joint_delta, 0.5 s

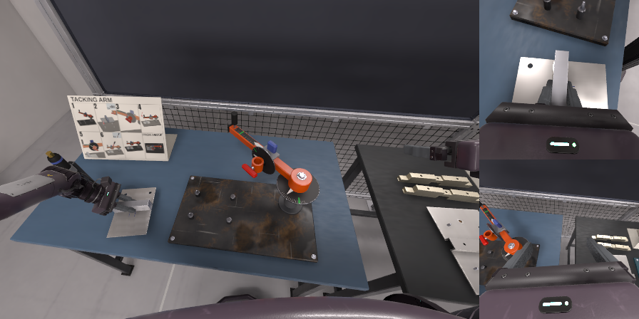R joints 84 130 -65 140 -55 -1 -73, 383 -461 454, 74 -13 -67, -7 -99 11, 110. L joints 71 45 -127 44 -26 58 -156, 519 374 56, 0 -60 -80, -100 1 0, 25. Torso joints 921. Base. Head -5 50. Camera 132 -7 767, 63 -6 -77, -9 -100 0

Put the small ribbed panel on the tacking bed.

R500500499500501500499500 L579651589793454286628475 B500500500
